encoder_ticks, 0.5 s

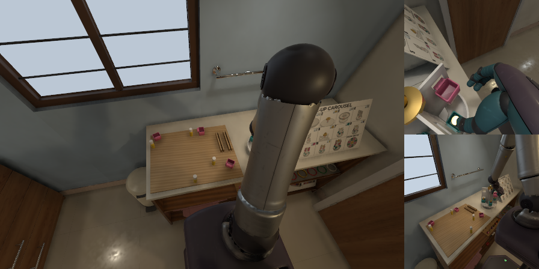R joints 18 27 -9 124 111 -33 5, 379 -287 209, 48 -27 -84, -71 -67 -20, 57, tips 15 11 125, 24 82 126, 6 83 126, -10 40 66, -22 40 59. Torso joints 794. Base. Head -11 52. Camera 15 138 852, 60 -12 -79, -20 -98 0
2258,2350,1944,3464,3311,1667,2104,57,15,11,125,24,82,126,6,83,126,-10,40,66,-22,40,59,794,0,0,2048,1918,2640

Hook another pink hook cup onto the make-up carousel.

2130,2302,2001,3563,3023,1752,2095,57,15,11,125,24,83,126,6,83,126,-10,40,66,-21,39,60,794,0,0,2048,1920,2640
